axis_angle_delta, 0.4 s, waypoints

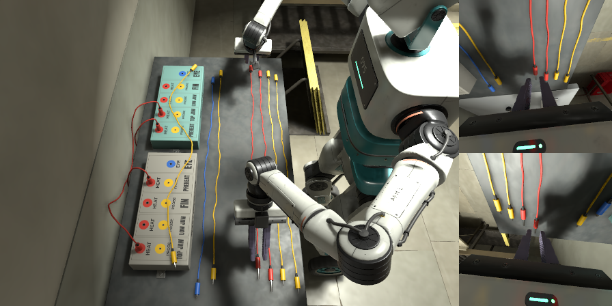R 407 -383 59, -2 -50 -86, 100 -4 0, 22. L 396 387 59, -3 51 -86, -100 -8 -1, 22. Base. Camera 474 661 971, 1 -55 -83, -100 -3 1

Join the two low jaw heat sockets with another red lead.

right position: -0.2 0.1 -4.2; rotation: -0.81 0.02 0.59 5.5
left position: -0.3 0.0 -4.2; rotation: 0.76 0.14 -0.63 5.6
base: 0.0 0.0 0.0
